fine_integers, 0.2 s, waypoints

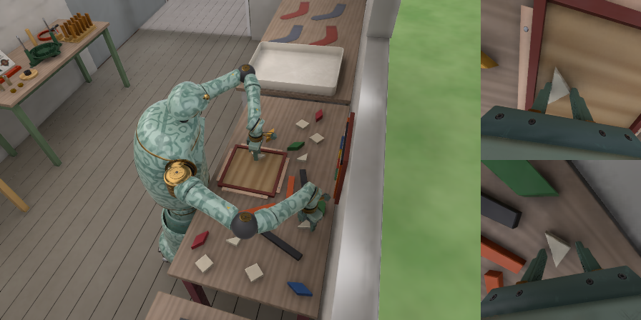R 589 -301 24, 0 0 -100, 61 -79 0, 56. L 406 107 33, -1 0 -100, -33 -95 0, 37. Base. Camera 400 -1021 1242, -5 67 -74, 100 -3 -9
58947,-30117,2438,29690,10177,9,5626,40650,10663,3276,-30949,5188,128,3682,0,0,0

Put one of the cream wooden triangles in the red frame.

58999,-30122,2468,29692,10174,7,3126,40705,10657,3225,-30925,5324,138,7282,-9,-20,5
